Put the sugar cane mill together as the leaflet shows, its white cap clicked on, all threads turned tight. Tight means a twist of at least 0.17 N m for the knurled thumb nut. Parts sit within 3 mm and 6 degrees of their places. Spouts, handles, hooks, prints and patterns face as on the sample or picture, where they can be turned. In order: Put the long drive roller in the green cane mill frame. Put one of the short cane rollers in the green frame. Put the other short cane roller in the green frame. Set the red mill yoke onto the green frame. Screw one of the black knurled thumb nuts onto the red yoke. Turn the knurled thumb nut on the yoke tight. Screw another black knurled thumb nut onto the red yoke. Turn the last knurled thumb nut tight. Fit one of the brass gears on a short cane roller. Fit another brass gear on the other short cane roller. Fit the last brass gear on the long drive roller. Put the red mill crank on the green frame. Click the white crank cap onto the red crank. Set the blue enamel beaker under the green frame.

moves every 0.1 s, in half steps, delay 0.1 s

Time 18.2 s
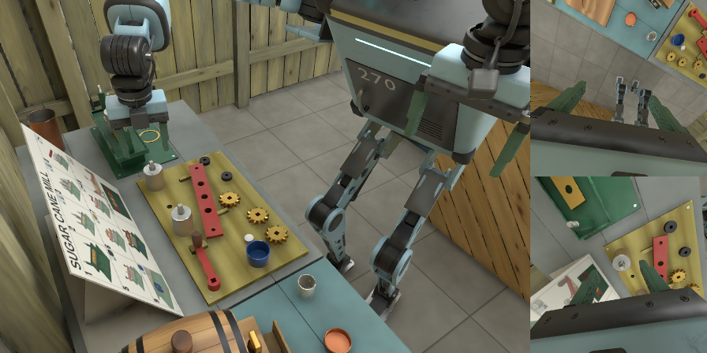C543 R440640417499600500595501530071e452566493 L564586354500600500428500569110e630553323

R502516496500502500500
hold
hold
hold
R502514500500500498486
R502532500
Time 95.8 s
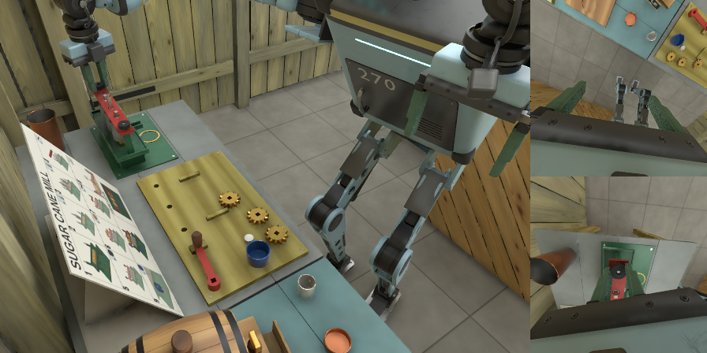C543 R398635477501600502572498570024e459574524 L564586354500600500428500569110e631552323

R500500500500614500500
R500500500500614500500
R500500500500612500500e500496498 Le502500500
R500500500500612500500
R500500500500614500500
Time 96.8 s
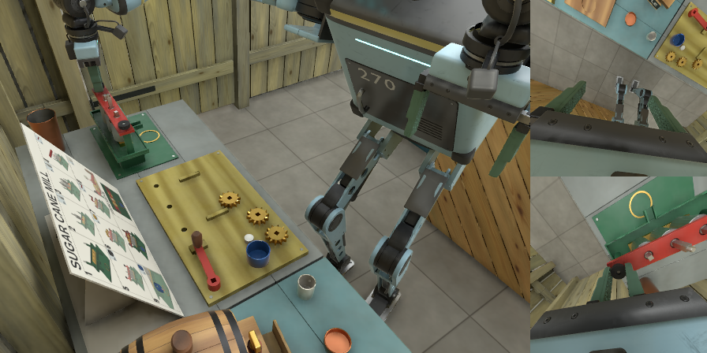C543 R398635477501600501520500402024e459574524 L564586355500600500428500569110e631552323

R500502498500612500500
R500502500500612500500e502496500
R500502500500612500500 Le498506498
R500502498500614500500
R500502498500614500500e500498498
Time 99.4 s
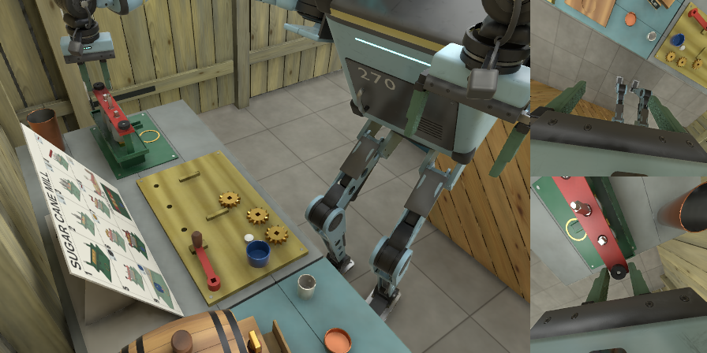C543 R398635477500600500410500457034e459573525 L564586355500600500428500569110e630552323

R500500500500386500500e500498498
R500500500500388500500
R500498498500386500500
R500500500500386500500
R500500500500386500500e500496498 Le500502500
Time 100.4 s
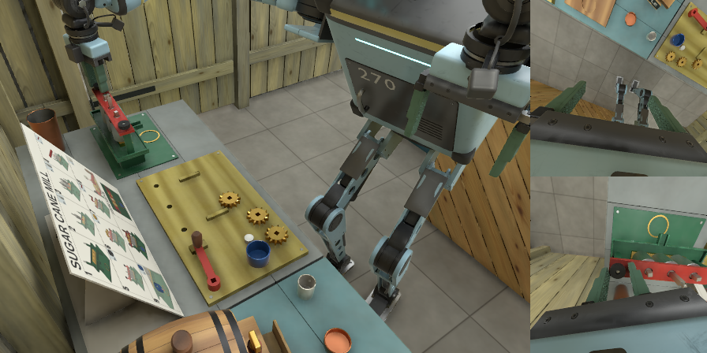C543 R398635476501600501585500447034e458574524 L564586355500600500428500569110e630552323

R500500500500386500500
R500500498500388500500
R502502500500388498500
R500500500500386498500
R500500500500386500500e500496500 Le500502500
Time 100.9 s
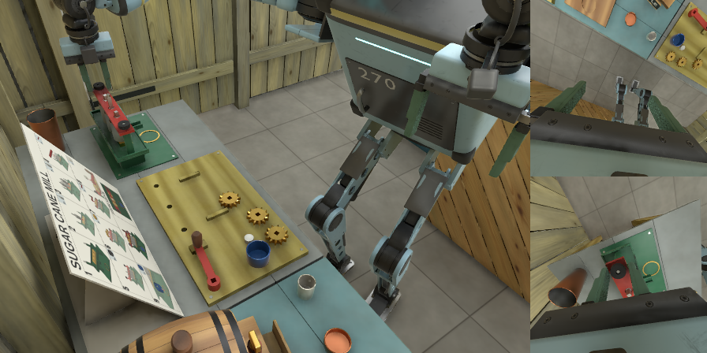C543 R399635477501600502588498548034e458574524 L564586355500600500428500569110e630552323

R500500500500388500500
R500498500498388500500
R500498502498386500500
R500500502500386500500
R498500500500386500500e502496498
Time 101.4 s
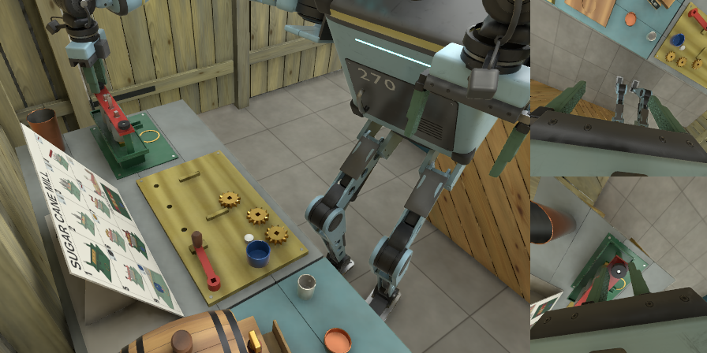C543 R399634477500600501500499600034e459575525 L564586355500600500428500569110e630552323

R498500500500412500466
R500500500500458500500
hold
hold
R502500500500526500500
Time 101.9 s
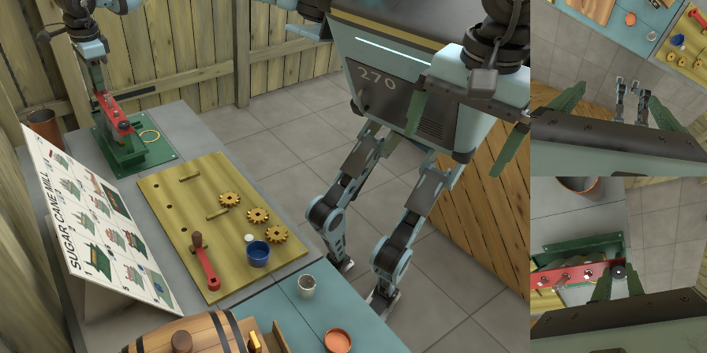C543 R398634477500600501442499582024e459574524 L564586355500600500428500569110e631552323

R502502500500570500500
R502502500500602500500
R502502500500614500500
R502502500500616500500e500494498 Le500502500
R502502500500614500500
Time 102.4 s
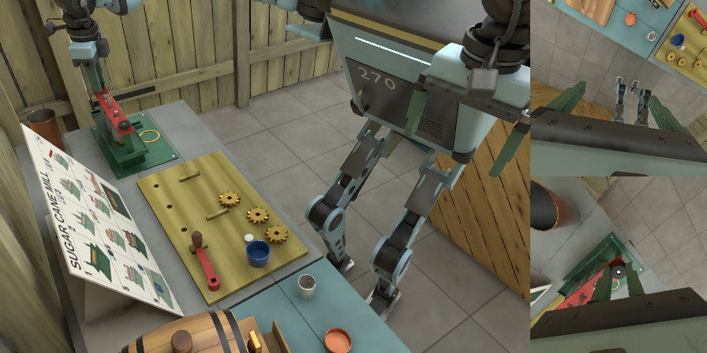C543 R398634477500600501504499600024e459575524 L564586355500600500428500569110e631552323

R502502498500614500500
R502502498500616498500
R502502498500614498500
R502502498500614498500e500496496
R502502498500614498500
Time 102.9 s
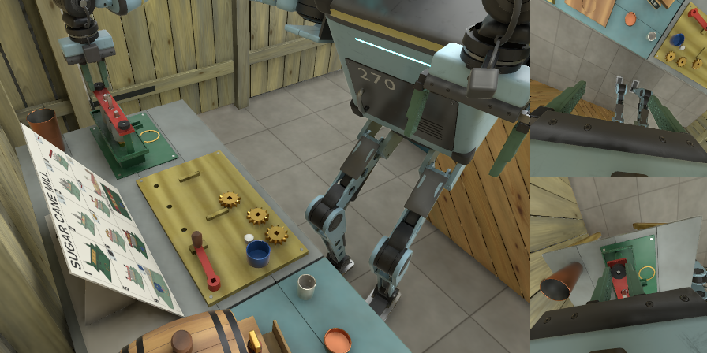C543 R398634477501600501590499545024e459574524 L564586355500600500428500569110e630552323

R500502498500614498500
R500502498500614498500
R500502498500614498500
R500502498500614498500e500494498 Le500502500
R500502498500614498500
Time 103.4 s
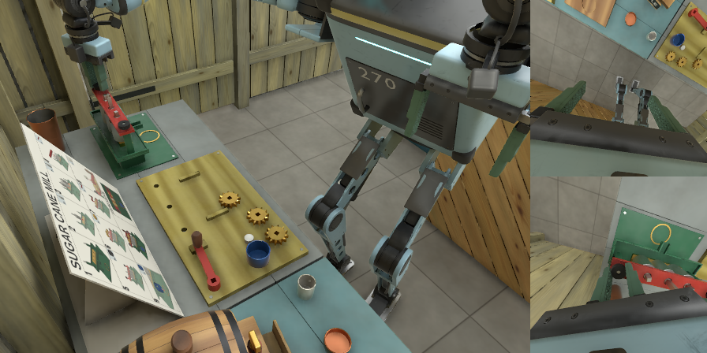C543 R398634477501600501582500443024e459574524 L564586355500600500428500569110e631552323

R500502498500614500500
R500502498498614500500
R500502498498612500500
R498502498500612500500e502496498
R498502498500614500500
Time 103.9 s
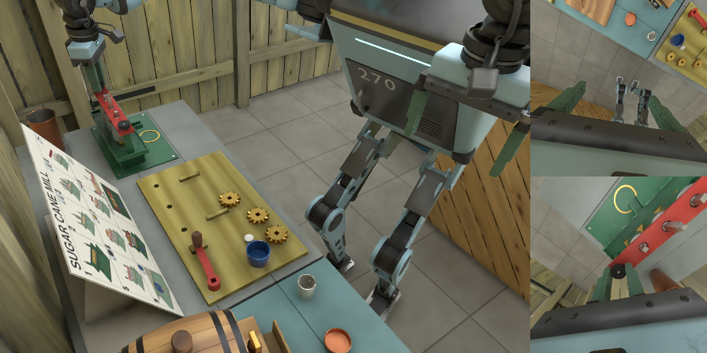C543 R398634477501600501490501401024e459574524 L564586355500600500428500569110e631552323

R498502500500614500500
R500502500500614500500
R500502500500612500500e502496502 Le500502500
R500502500500612500500
R500502500500614500500
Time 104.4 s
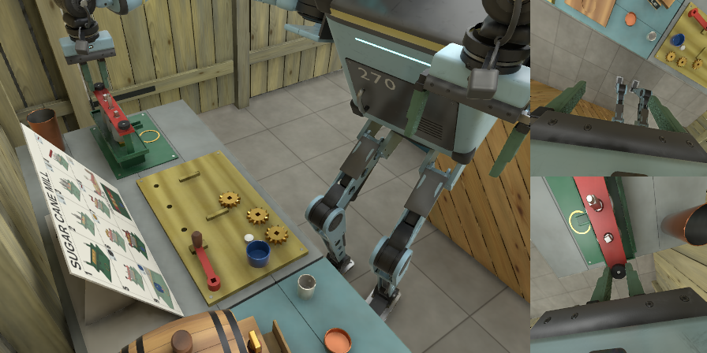C543 R398635477500600501408500461024e459573524 L564586355500600500428500569110e631552323

R500502500500614500500
R500502500500612500500e502498500
R500502500500588500500
R500502500500542500500
R500502500500512500500
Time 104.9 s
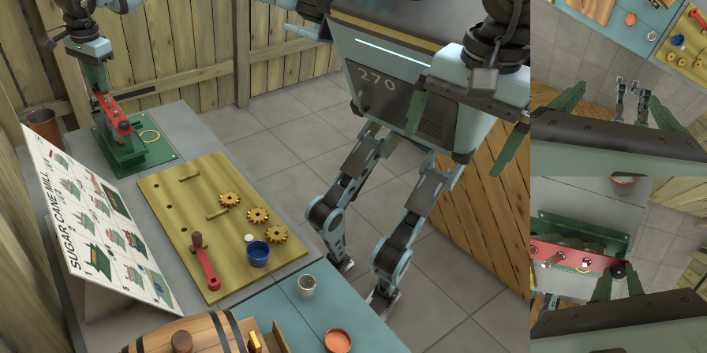C543 R398635477500600501417499556024e459573524 L564586355500600500428500569110e630552323

hold
hold
R500502500500498500510
hold
hold
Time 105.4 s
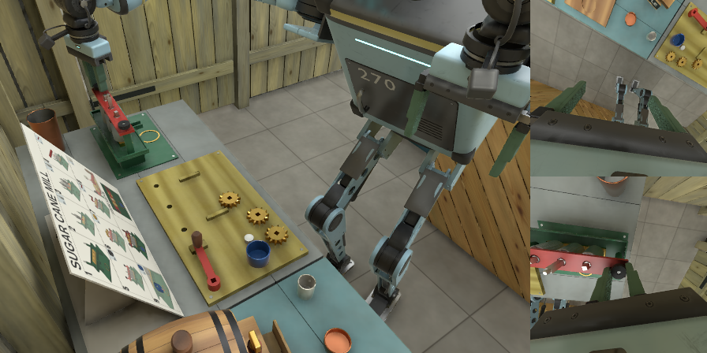C543 R398635477500600501420499560032e459573524 L564586355500600500428500569110e630552323

hold
R500500500500474500500
R500500500500430500500
R500500500500398500500
R500500500500388500500e502496500
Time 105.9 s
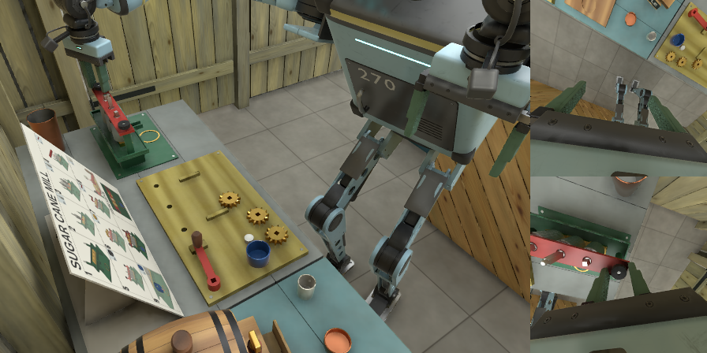C543 R398635477500600501408500539034e459574524 L564586355500600500428500569110e630552323

R500500500500386500500
R498500500500386500500
R500502500500386500500
R500498498498388500500
R500498500498388500500e500496500 Le500502500
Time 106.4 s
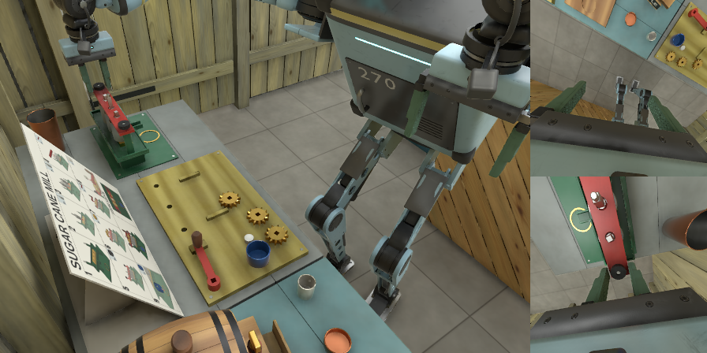C543 R398635477501600501422501438034e459574524 L564586355500600500428500569110e631552323

R500500500500386502500
R500500498500386502500
R500500500500388500500
R500500500500388500500
R500500500500386500500e500496498
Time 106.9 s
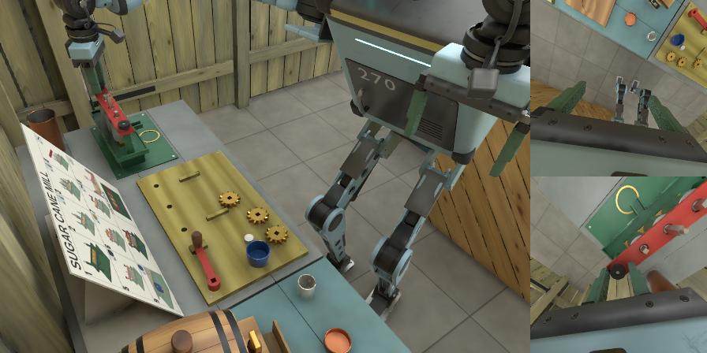C543 R398635477501600500516500401034e459574524 L564586355500600500428500569110e631552323

R502500500500386500500
R500500500500386500500
R500502502500388500500
R500500500500388500500
R502500500500388500500e500496500 Le500500502
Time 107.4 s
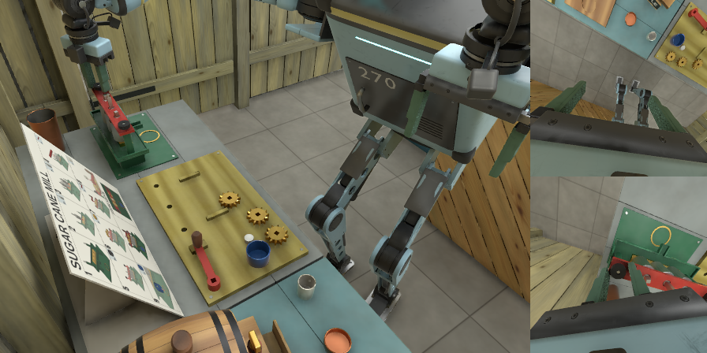C543 R398635477501600501594499466034e458574524 L564586355500600500428500569110e631552323

R500500500500386500500
R500498500500386500500
R500500500500386500500
R500500500500388500500
R500500502500388500500e502496498
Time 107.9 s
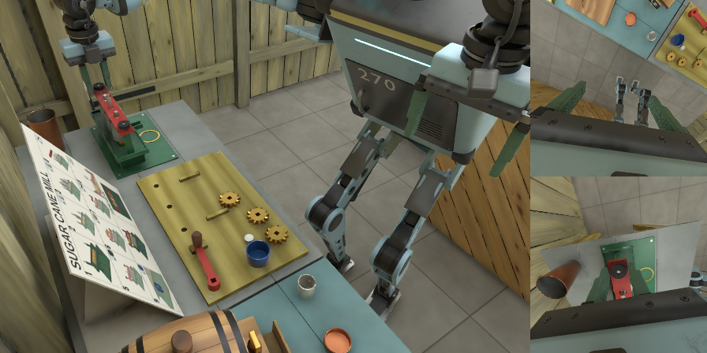C543 R398635477500600502575499566034e458574524 L564586355500600500428500569110e631552323

R500500502500386500500 Le496506498
R500500500500386500500
R500500500500388498500
R500500500500386500500
R500500500500412500466
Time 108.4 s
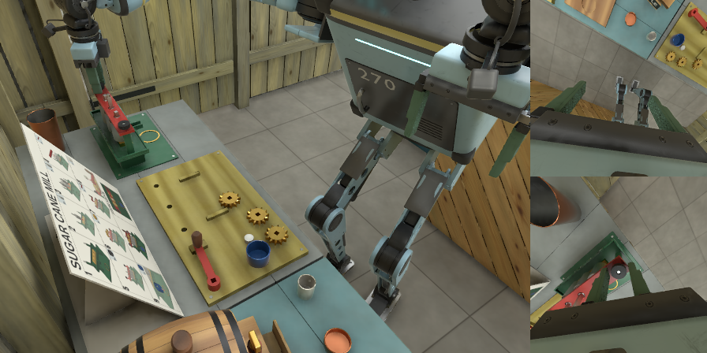C543 R398635477500600502479499598034e459574524 L564586355500600500428500569110e630553323

R500500500500458500500
hold
hold
R500500500500526500500
R500500500500570500500e500492498 Le500500500
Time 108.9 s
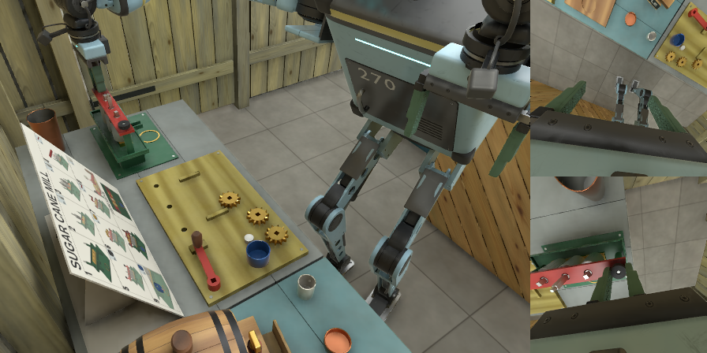C543 R398635477500600501442499582024e459575525 L564586355500600500428500569110e630553323

R500500500500602500500
R500500500500612500500
R500500498500612500500
R500500500500614500500
R500500500500614500500e498498496
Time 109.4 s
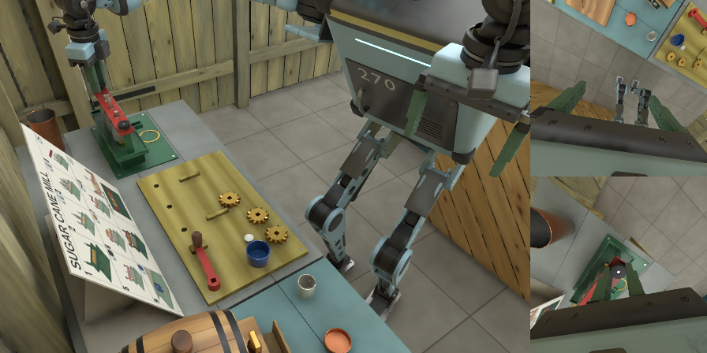C543 R398635477500600502526498597024e459574524 L564586355500600500428500569110e630553323

R500500500500614500500
R500500500500612500500
R500500500500612500500e500496498 Le500502500
R500500500500614500500
R500500500500614500500
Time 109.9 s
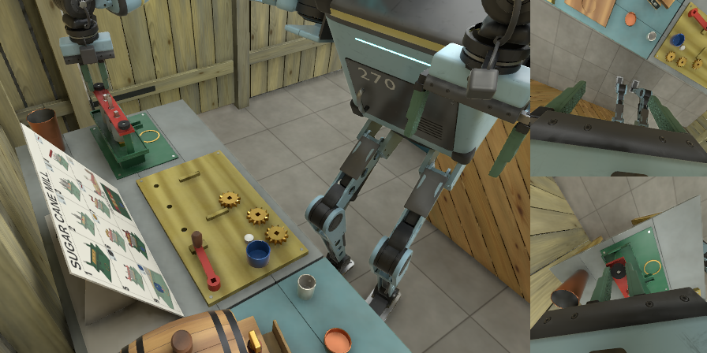C543 R398635477501600501597499525024e458574524 L564586355500600500428500569110e630553323

R500500500500612500500
R500500500500614500500
R500500500500614500500e502496498
R500500500500614500500
R500500500500614500500
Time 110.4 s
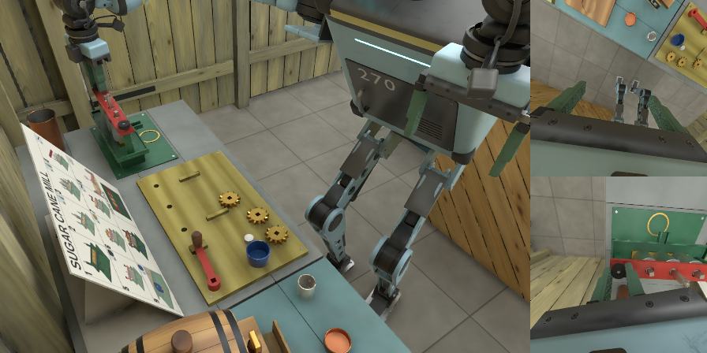C543 R398635477501600501568500427024e458574524 L564586355500600500428500569110e630553323

R500500500500612500500
R500500500500612500500e502494498
R500500498500614500500
R500500498500614500500
R500500498500612500500
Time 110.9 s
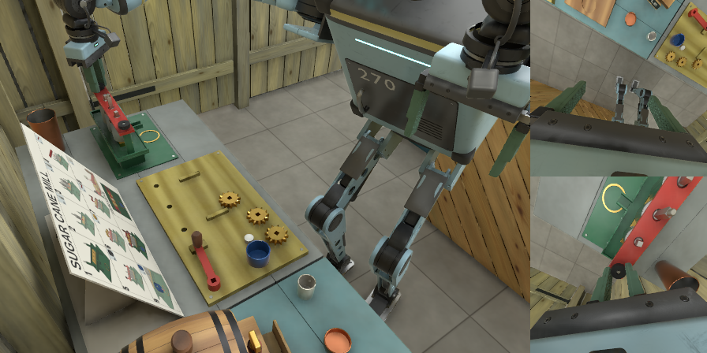C543 R398635477500600500468501405024e459573524 L564586355500600500428500569110e630553323

R500500498500612500500
R500500498500614500500e502498500
R500500498500614500500
R500500498500614500500
R500500498500614500500e502496498
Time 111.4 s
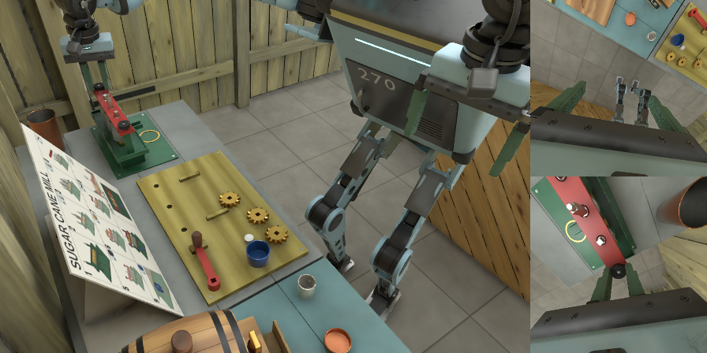C543 R398635477500600501402500481024e459573525 L564586355500600500428500569110e630553323

R500500498500614500500
R500500500500590500500
R502500502500546500500
R502500502500516500500
hold
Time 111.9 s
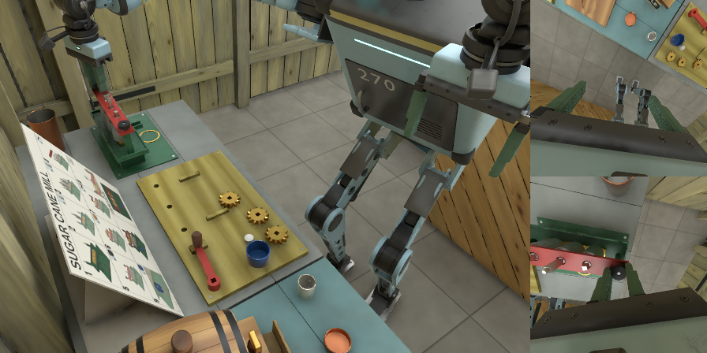C543 R398635476500600501418499558024e459573524 L564586354500600500428500569110e630553323

hold
R502500502500504500514
hold
hold
hold
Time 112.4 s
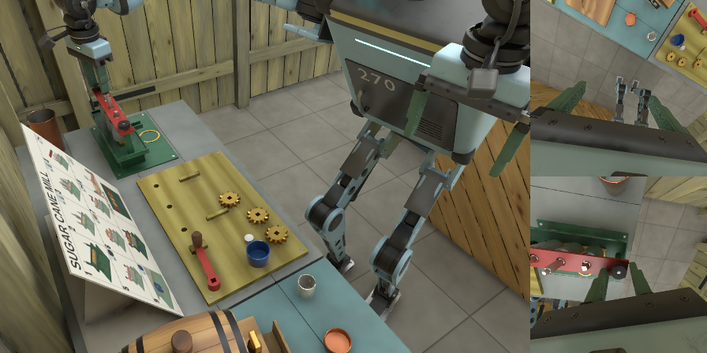C543 R398635477500600501420499560038e459573525 L564586355500600500428500569110e630553323

R500500500
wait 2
R500486500
R504470496500496500524
R520460482500480500500
R539458468500464500500
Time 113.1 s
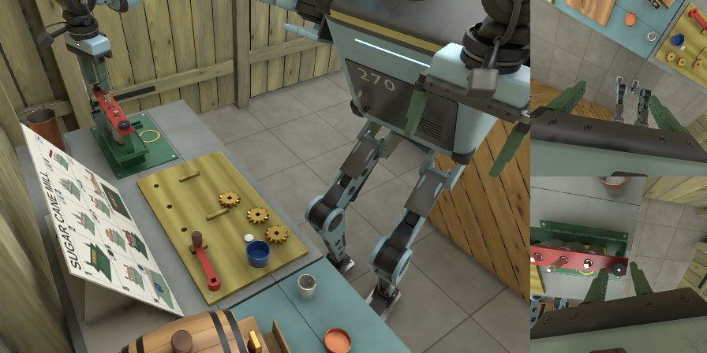C543 R399632476500600501419499559046e459573525 L564586355500600500428500569110e630553323

R559466452500448500500
R570476441500438500500e504490504
R575486437500434500500e502488500
R575490437500434500500
R575502437500434498500
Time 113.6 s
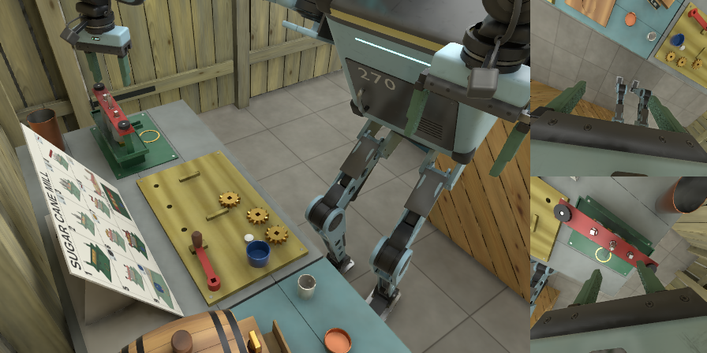C543 R414624463499600501401499514062e460570526 L564586355500600500428500569110e630552323

R573512435500432498500
R573526437500432500500
R573534437500434500500e489492471
R573538437498436500500e487490465
R573538437498436500500
